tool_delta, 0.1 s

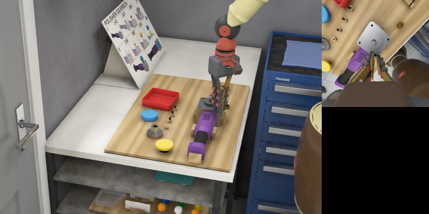R 221 847 1584, 0 100 0, 89 0 46, 7. Base. Camera 943, 1 48 88, 100 -2 0

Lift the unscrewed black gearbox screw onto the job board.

R502502500500500442493 B500500500
